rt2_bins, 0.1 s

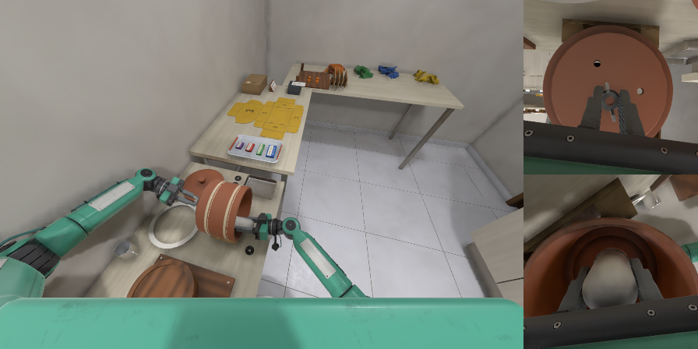R 467 87 84, 18 97 -18, -90 23 38, 49. L 548 289 135, -19 -87 -45, 96 -27 12, 19. Base. Head 0 48. Camera 134 2 770, 67 0 -75, 0 -100 0

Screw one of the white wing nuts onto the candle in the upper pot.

0 128 128 128 128 128 128 164 124 131 116 127 127 129 255 128 128 128 128 128
